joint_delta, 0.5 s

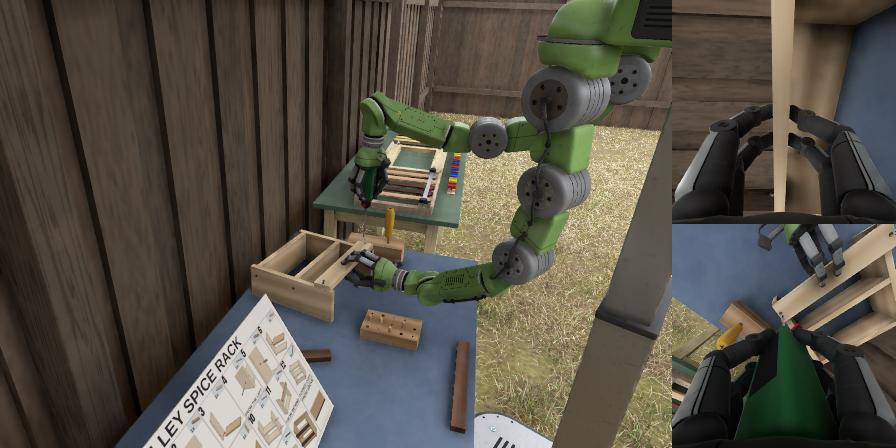R joints -28 38 28 41 133 130 91, 602 77 284, 4 2 -100, 35 93 4, 18, tips 20 -16 145, 18 18 145, -18 18 146, -18 -18 145. L joints -12 -7 4 58 -129 -47 161, 561 203 106, 98 22 -2, -2 -1 -100, 8, tips 18 9 145, 18 -15 146, -18 -15 146, -18 9 145. Torso joints 847. Base. Camera -154 1097 790, 59 -68 -43, -75 -66 3

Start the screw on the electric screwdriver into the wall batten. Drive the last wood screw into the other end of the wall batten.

R500498502501498502499485t499528485i500459475m500458474r500541475 L503502497497493499508492t500470480i500547467m500546468r500460469 B500500500
